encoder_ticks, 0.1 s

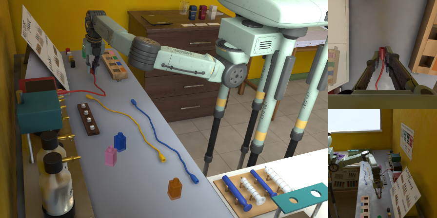R joints -2 105 90 88 78 80 1, 649 -426 47, 7 -17 -98, -100 -5 -6, 14. Torso joints 562. Base. Camera 985 868 674, -42 -74 -53, -89 44 9
2031,3245,3071,3045,2937,2964,2056,14,562,0,0,2048

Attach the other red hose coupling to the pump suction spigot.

1935,3281,3058,3196,3039,2857,1887,0,562,0,0,2048
